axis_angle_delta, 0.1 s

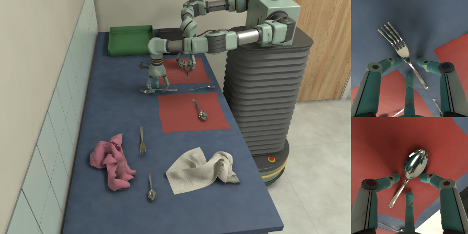R 463 -23 19, 0 0 -100, -100 5 0, 49, tips 0 -33 146, 28 16 146, -28 16 146. L 656 207 16, 0 0 -100, -1 -100 0, 40, tips 0 28 146, 24 -14 147, -24 -14 147. Base. Camera 747 1569 874, -11 -79 -61, -99 13 0

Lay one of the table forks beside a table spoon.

right position: -0.1 0.1 0.8; gripper: 4.9; thumb: 0.0 0.0 0.0; index: 0.0 0.0 0.0; middle: 0.0 0.0 0.0
left position: 0.0 0.0 0.0; gripper: 3.4; thumb: 0.0 -0.4 0.0; index: -0.4 0.2 0.0; middle: 0.4 0.2 0.0
base: 0.0 0.0 0.0
